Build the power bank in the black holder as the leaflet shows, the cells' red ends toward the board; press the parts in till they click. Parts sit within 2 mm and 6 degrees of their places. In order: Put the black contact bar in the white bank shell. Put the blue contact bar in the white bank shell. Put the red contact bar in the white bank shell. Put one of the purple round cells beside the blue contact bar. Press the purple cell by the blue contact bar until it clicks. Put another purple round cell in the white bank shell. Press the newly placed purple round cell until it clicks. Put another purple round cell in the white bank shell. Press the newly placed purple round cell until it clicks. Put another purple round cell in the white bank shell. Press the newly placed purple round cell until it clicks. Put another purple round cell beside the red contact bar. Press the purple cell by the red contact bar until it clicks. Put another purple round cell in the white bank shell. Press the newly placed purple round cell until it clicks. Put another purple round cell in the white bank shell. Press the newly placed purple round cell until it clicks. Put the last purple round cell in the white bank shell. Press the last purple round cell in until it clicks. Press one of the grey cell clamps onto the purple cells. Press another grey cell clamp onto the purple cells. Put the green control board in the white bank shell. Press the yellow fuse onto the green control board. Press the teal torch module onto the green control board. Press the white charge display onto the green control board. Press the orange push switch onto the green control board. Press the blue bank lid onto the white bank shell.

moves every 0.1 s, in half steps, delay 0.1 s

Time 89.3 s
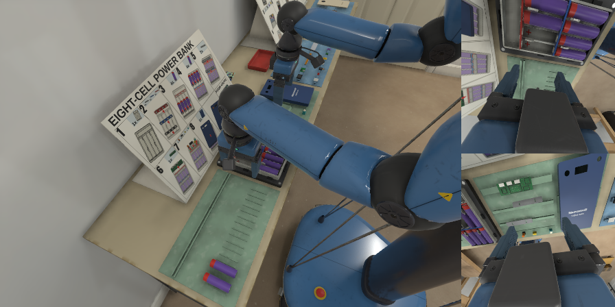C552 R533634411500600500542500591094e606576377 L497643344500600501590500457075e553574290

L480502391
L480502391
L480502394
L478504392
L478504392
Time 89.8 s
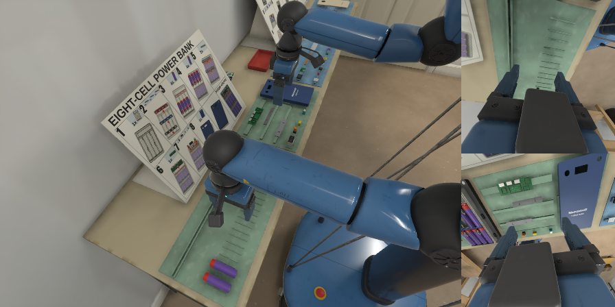C552 R533634411500600500542500591094e606576377 L491644315500600501590500457075e562576279

L478504395498498501500
L482506410
L486510427
L489512445
L492512461
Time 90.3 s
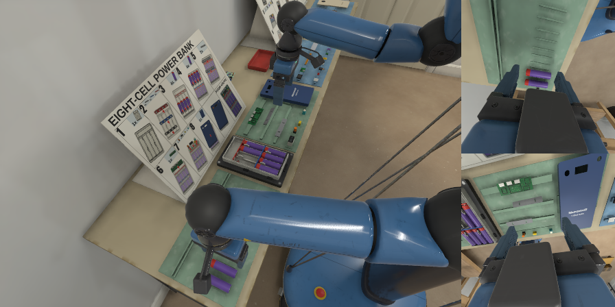C552 R533634411500600500542500591094e606576377 L487646290500600501591500458075e565576277

L494510479
L497508492
L500506500
hold
hold
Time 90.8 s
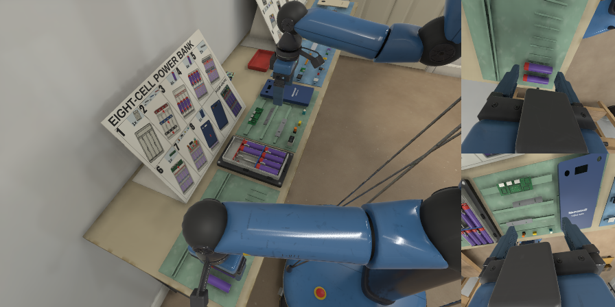C552 R533634411500600500542500591094e606576377 L486648286500600500591500458075e564576277

hold
L500510500
L502522499
L502522499
L500514500
L500506500
